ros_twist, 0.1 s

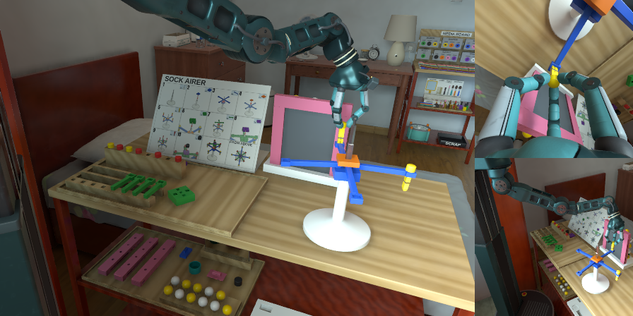R 684 81 1026, -3 -5 -100, -80 60 -1, 15, tips 0 -16 151, 13 8 151, -14 8 151. Base. Camera 0 -605 1340, 43 80 -42, 89 -46 3

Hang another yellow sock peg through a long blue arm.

twist: {linear: {x: 0.006, y: 0.000, z: -0.006}, angular: {x: 0.00, y: 0.00, z: 0.00}}
gripper: {position: 0.000}
thumb: {thumb_x: 0.000, thumb_y: 0.000, thumb_z: 0.000}
index: {index_x: 0.000, index_y: 0.000, index_z: 0.000}
middle: {middle_x: 0.000, middle_y: 0.000, middle_z: 0.000}
cmd_vel: {linear: {x: 0.000, y: 0.000}, angular: {z: 0.00}}
